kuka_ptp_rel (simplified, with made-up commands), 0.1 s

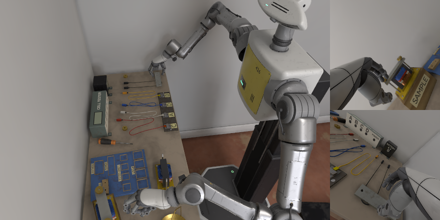R joints -6 86 -44 94 25 -6 62, 449 -639 57, 1 0 -100, 100 -2 1, 51, tips 13 17 134, 25 84 136, 7 85 135, -11 44 71. L joints 6 42 -15 117 4 -47 29, 643 374 225, 53 13 -84, -84 20 -50, 39, tips 14 -23 134, 26 -78 136, 7 -78 135, -11 -43 71. Torso joints 917. Base. Camera 591 752 1109, -10 -70 -71, -99 14 0

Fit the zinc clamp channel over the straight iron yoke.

R: PTP_REL {A1 -0.04, A2 -0.75, A3 0.01, A4 -0.58, A5 -0.24, A6 0.06, A7 -0.31}
R: GRIP(50.9)
L: GRIP(38.6)
